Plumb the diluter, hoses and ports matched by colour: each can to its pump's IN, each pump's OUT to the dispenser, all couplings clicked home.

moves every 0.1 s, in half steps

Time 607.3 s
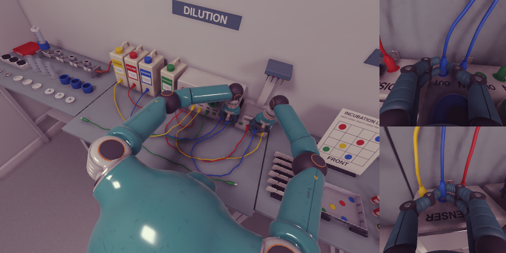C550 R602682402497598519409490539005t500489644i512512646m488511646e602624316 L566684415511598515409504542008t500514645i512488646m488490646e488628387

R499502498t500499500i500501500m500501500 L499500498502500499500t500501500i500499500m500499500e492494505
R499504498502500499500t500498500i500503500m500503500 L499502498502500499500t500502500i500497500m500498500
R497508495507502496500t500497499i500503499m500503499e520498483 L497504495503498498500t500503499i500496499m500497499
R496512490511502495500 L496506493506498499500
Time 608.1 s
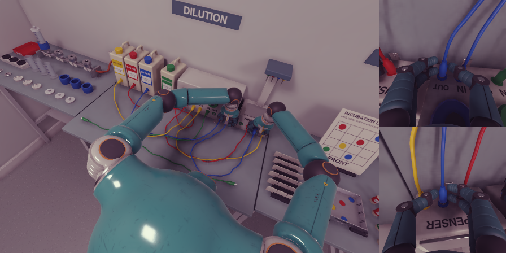C550 R601684400501596527409490540015t500484644i512516645m488516646e609625310 L565686414513597521409504541018t500518645i512483646m488484646e484629389

hold
Rt500501500
Rt500496502i500499502m500498501 Lt500495500i500503501m500502501
R502500499498500501500m500500501 Li500504501m500503501
Ri500497501m500502501 L502502499499498498500t500499500m500504501
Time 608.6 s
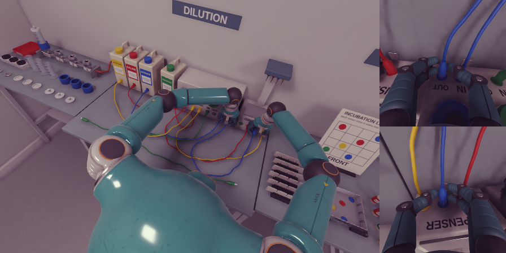C550 R601684400501596527409490540016t500482645i512516647m488515647e609625310 L565686414513597521409504541015t500516646i512484647m488484647e484629389

R502500499i500495500m500502500 L502502499501498497500i500506500m500505500
Ri500494500 L502500499502500499500i500506500m500500499
Ri500494500 L500500500i500506499
Ri500494500 Li500506499
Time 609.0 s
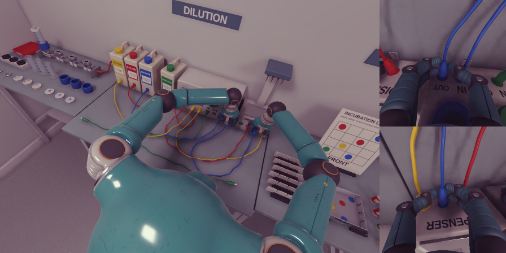C550 R601684400501597526409490540015t500482645i512510647m488517647e609625310 L565686413514597521409504540013t500518646i512490647m488486646e484629389

Ri500494500 Lt500498499i500501499m500501500
R504500500i500494499 Lt500480491i500513494m500514495
R506498501i500493499 L502498503t500464478i500526485m500527487
R507498503t500500501i500497499m500499500 L503498505t500456466i500534476m500535478
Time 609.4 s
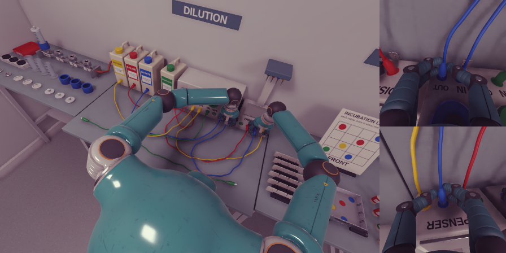C550 R601684400500597526409490540013t500481645i512507648m488517647e609625310 L565686414514597521409504540007t500514645i512493646m488487646e484629389

R510498508t500518493i500484492m500486495 L505498511t500458467i500534477m500535479
R513498513502500499500t500535480i500471482m500472487 L506500517t500460469
R514498519t500543467i500462473m500464479 L503502524t500463471i500533478
R515498524t500541468 L505502530t500466475i500531480m500532481
